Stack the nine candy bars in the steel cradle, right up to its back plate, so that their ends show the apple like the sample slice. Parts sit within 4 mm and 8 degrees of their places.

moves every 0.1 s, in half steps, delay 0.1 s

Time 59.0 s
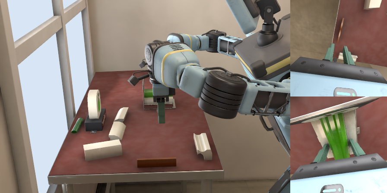C521 R514665676500600501500499600067e583613713 L510635534500600500501500600027e545590467

R500440500
R500446500
R500468500
hold
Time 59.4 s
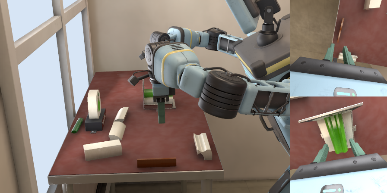C521 R514654676500600501500499600067e583611712 L510635534500600500501500600027e545590467

hold
R500500500
hold
B500505500
B500513500
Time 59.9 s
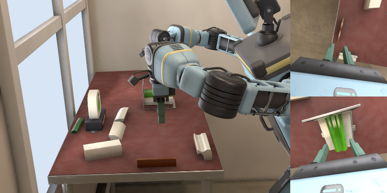C521 R514653676500600501500499600067e582610711 L510635534500600500501500600027e545590466

B499520500
B499523500
B499520500
B499512500
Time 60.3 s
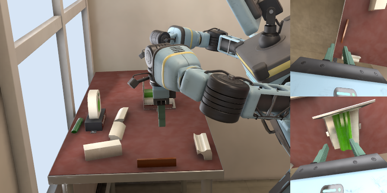C521 R514653668500600501500499600067e582610705 L510635526500600500501500600027e546590459

hold
hold
hold
hold
